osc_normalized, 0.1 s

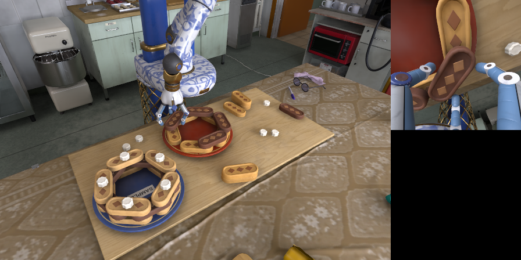R 324 -211 72, -7 -5 -100, -83 -55 8, 85, tips 0 -51 147, 43 25 147, -43 25 147. Base. Camera 1100 -638 706, -64 45 -62, 58 81 -1

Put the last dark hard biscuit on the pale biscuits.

[0.002, 0.014, 0.069, 0.000, 0.000, 0.000, -0.21, 0.000, 0.000, 0.000, 0.000, 0.000, 0.000, 0.000, 0.000, 0.000, 0.000, 0.000, 0.000]
